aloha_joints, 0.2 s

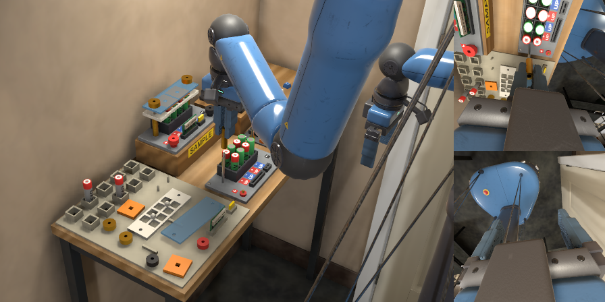R joints 1 -47 129 0 -82 -1, 151 -216 98, 0 0 -100, 0 -100 0, 94. L joints -32 8 99 0 -107 -53, 420 -1 158, 0 0 -100, -100 -7 0, 13. Torso joints 833. Base. Camera -169 864 876, 45 -67 -60, -82 -58 3
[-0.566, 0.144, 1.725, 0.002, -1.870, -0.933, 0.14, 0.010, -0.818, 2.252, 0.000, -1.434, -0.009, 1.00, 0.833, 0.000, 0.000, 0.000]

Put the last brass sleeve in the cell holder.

[-0.565, 0.140, 1.700, 0.002, -1.841, -0.933, 0.10, 0.009, -0.817, 2.252, 0.000, -1.434, -0.008, 1.00, 0.833, 0.000, 0.000, 0.000]
